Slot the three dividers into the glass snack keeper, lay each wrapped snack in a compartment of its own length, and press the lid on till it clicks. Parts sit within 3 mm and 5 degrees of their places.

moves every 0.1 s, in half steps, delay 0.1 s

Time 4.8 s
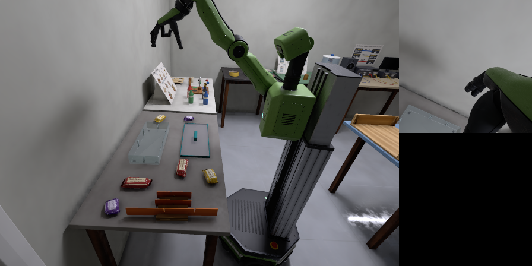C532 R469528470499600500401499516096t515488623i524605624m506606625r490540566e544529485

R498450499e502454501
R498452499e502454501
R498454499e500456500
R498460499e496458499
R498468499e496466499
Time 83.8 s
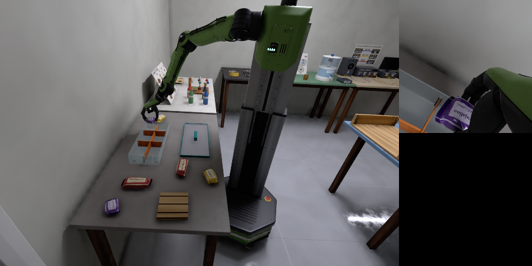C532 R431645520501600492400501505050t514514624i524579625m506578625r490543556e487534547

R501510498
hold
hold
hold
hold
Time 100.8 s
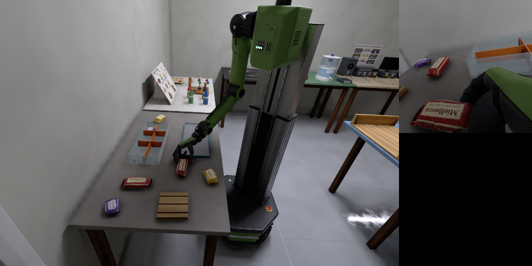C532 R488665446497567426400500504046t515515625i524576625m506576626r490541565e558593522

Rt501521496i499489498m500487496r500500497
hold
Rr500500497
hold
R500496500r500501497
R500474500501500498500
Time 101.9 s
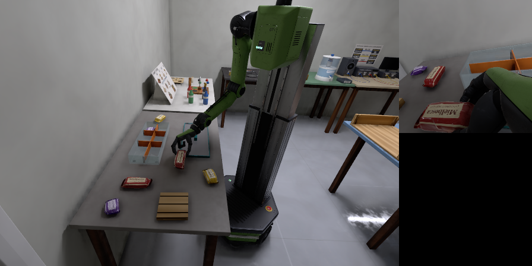C532 R485656451496568426400501506044t515516624i524575625m506575626r490542556e560592533

R445458616511508498500
R447460611513506498500
R457468591511506498500
R465478566509504499500
R480488533504502499500
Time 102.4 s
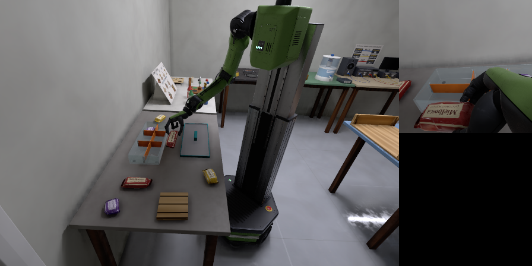C532 R471644483493575434401503514044t515516624i524575625m506575626r490543556e548581560

R492496510
hold
hold
hold
hold
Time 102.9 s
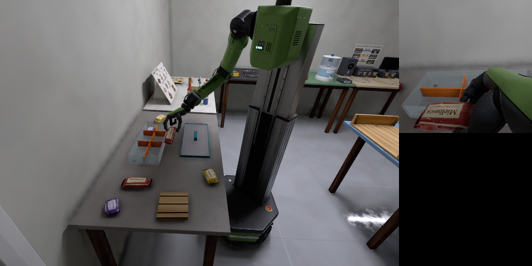C532 R469642487493576436401503515044t515516624i524575625m506575626r490543556e545578563

B500500508
B500500524
B500500542
B500500556
R499500496 B500500565
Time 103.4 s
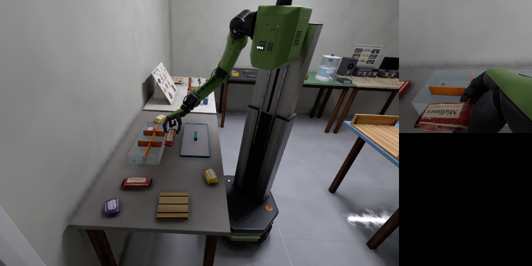C532 R470642480497576435400503508044t515516624i524575625m506575626r490543556e541579560

B500500570
B500500570
R502498501 B500500565
B500500555
B500500541
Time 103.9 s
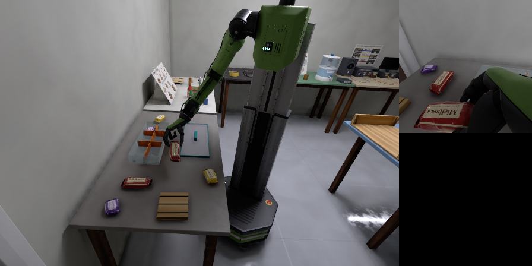C532 R477642449513576437401503484044t515516624i524575625m506575626r490543556e528579544

R499500502 B500500524
hold
R499500504
hold
hold
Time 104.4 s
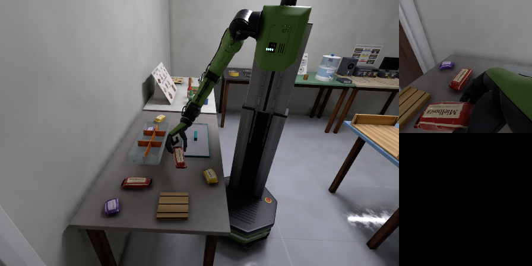C532 R482643440518576438403503476044t515516624i524575625m506575626r490543556e524579539

hold
R480494514502502501500
R457488531506506500500
R433480550510510502500
R418476562515512501500
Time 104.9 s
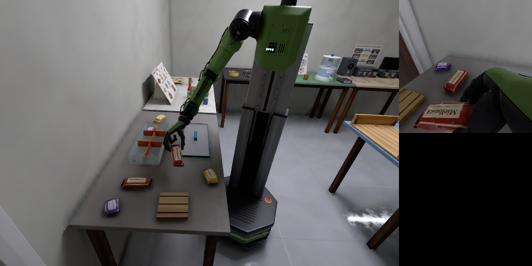C532 R477641443517578439403504478044t515516624i524575625m506575626r490543556e520576541

R410472567516514504500
R408472567516516504500
R410476567517516506500
R417484564517516506500
R443508545513516505500
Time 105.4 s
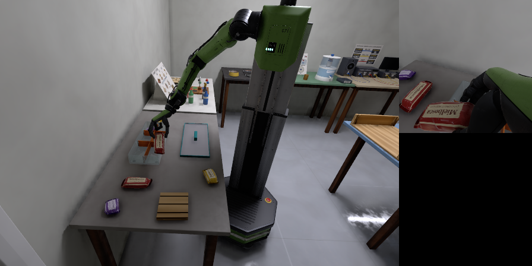C532 R454635461507586449400503491044t515516624i524575625m506575626r490543556e500557547

R473528522506512502500
R494526506502508501500
R498508499t500522496m500488497r500501500
hold
hold
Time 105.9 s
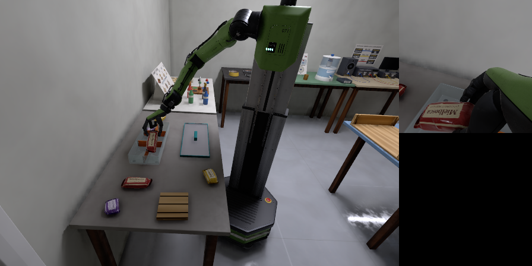C532 R446639468501589454400502500044t515516624i524575625m506575626r490543556e500558546

hold
hold
hold
R503498497
hold
hold
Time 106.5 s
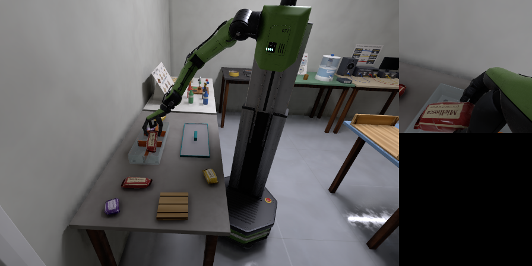C532 R446639468501589454400502500044t514516624i524575625m506576626r490543556e500558546

R500500500t502522496
hold
R500510500
R500526500500502500500
R500540500
R500548500498502499500
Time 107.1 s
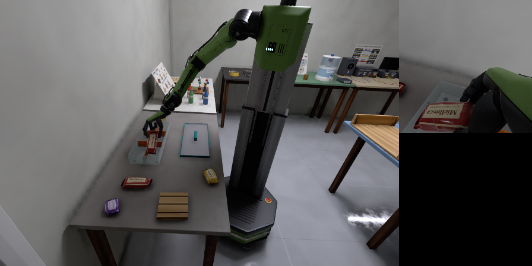C532 R446642468501589454400502501044t514516624i524575625m506576626r490543556e501560545

R500548500498500499500
R501544498
R501532498500500500500t503522496
hold
hold
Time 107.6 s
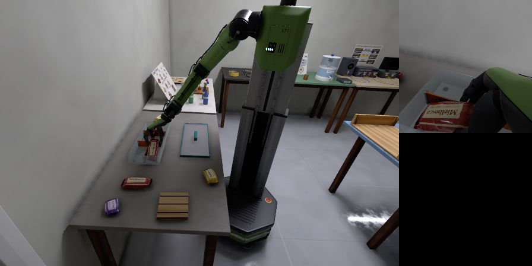C532 R446653467502588453400503501044t515516624i524575625m506576626r490543556e508570539

hold
hold
hold
R499500502
hold
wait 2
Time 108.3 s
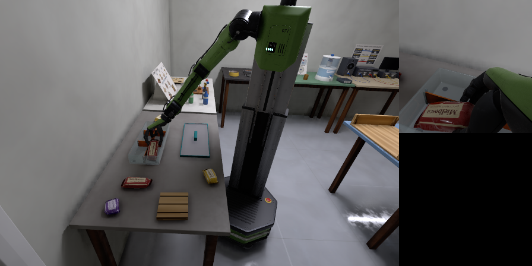C532 R446653468502588453400503501044t516516624i524575625m506575626r490543556e508570539

Rt501511499i499495500m500494499
Rt501500500i500499500m500499500
Rt500498500i500501500m500501500
Rt500498500i500503500m500503500
Rt500497500i500504500m500504500
hold
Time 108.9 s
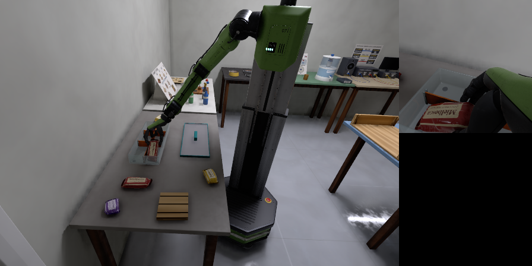C532 R446653468502588453400503501048t516514625i524576626m506577626r490543556e508570539

Rt500496500i500502500
Rm500501500
Rt499495500m500502500
hold
Rt499494500
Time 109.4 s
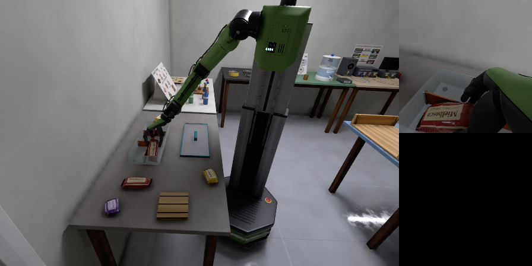C532 R446653468502588453400503501051t516513625i524580626m506580626r490543556e508570539

hold
Rt499493500
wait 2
R502490501t499486499i500507500m500506500r500498504
R504482499504500501500t499485499r500499505
R514488497523504502500t499486498r500499505
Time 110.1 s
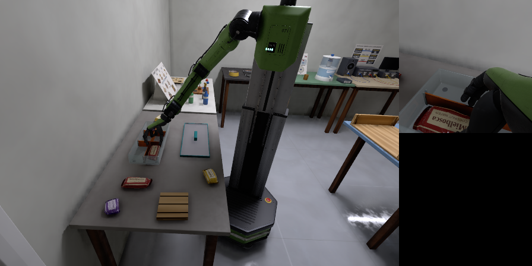C532 R446652468502588453400503501056t516511625i524581626m506583626r490543556e507569539

R526500492542506502500t499494499r500499505
R540500489554506498500t500505500r500499505
R545498493553504494500t500508501r500499504
R530512498532500493500
R512530502510498495500r500499501
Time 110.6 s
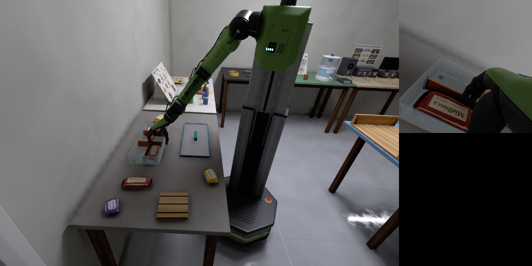C532 R453651468502599486400502506068t515504624i524586626m506587626r490541565e510575534

R503530503499498497500
R503518499
R505506493498500499500
R510504489498500499500
hold
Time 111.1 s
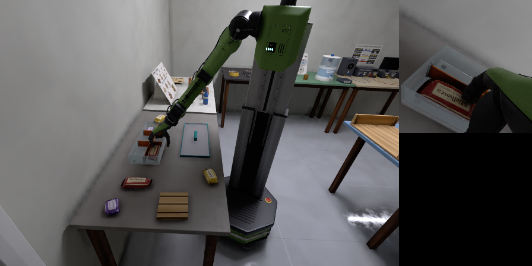C532 R455656468505599490400505505066t515506624i524586626m506587625r490540566e512577531

R506504496498500499500m500499500
hold
hold
R502502501
R499498502500500500500
R499482502499500502500
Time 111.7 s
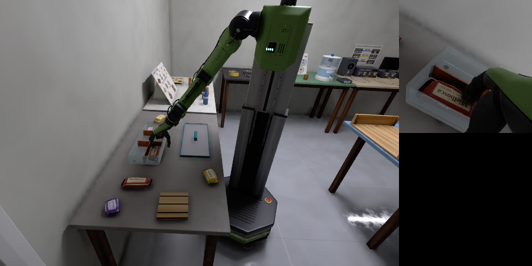C532 R456656467505599489400506504065t515506624i524586626m506587625r490540566e513578531

R502466501501500504500
R503472499
R503488499
hold
hold
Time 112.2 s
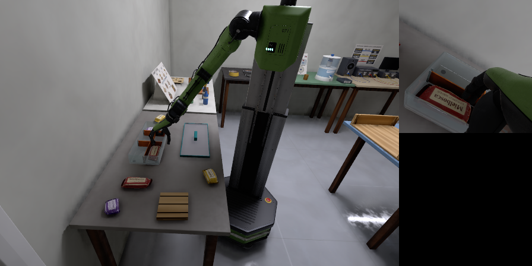C532 R456651467503599489400504504065t515506624i524586626m506586625r490540566e511576533

hold
hold
R502484501489498502500
R506472496475496504500
R523472485460494500500
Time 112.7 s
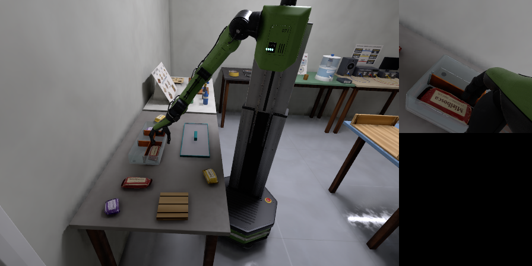C532 R456649467502599484400502503065t515506624i524586626m506586625r490540566e511574535

R541478468446492491500
R561484454438490484500
R575490444437490479500
R593498438442490477500
R606502436447488481500
